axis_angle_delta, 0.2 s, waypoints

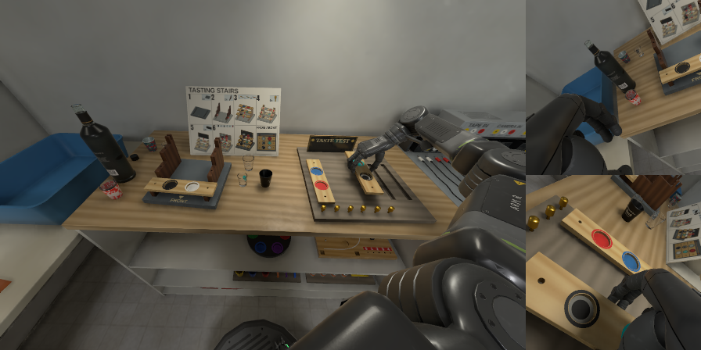R 355 -635 68, 0 0 -100, 51 86 0, 53, tips 15 12 125, 24 80 125, 6 80 125, -10 40 60, -21 40 54. L 402 298 308, 8 -3 -100, -96 26 -9, 36, tips 16 -21 124, 23 -72 125, 6 -72 126, -10 -40 66, -22 -39 60. Base. Head -29 40. Camera 88 -43 503, 64 -36 -67, -48 -88 2

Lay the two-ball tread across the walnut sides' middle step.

right position: 2.0 4.5 2.7; rotation: 0.00 -0.01 -1.00 5.3; gripper: 3.8; thumb: 0.1 1.9 -0.2; index: -0.1 -0.9 -0.1; middle: 0.0 -0.9 -0.2; ring: 0.0 0.1 -0.2; little: 0.0 0.0 -0.1
left position: -0.1 0.1 0.0; rotation: -0.94 0.32 0.13 0.1; gripper: 3.6; thumb: 0.0 0.0 0.0; middle: 0.0 0.0 0.0; ring: 0.0 0.0 -0.1; little: 0.0 0.0 0.0
base: 0.0 0.0 0.0
